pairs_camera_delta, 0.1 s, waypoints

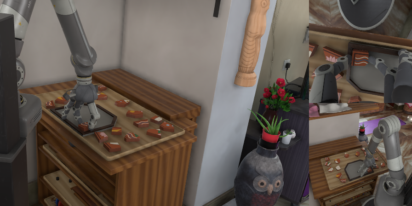R -288 83 1447, -4 94 34, -74 -26 62, 46, tips 0 -36 176, 30 111 168, 0 33 178, -30 111 168. Base. Camera 706, 10 -92 -38

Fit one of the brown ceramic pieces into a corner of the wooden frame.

position x=+0 y=-1 z=+0 rotation rx=+0.0 ry=-0.1 rz=+0.1 grip=+2 thumb thumb_x=+0 thumb_y=-1 thumb_z=+0 index index_x=+0 index_y=+0 index_z=+0 middle middle_x=+0 middle_y=+2 middle_z=+0 ring ring_x=+0 ring_y=+0 ring_z=+0 | base forward=+0 left=+0 turn_left=+0.1
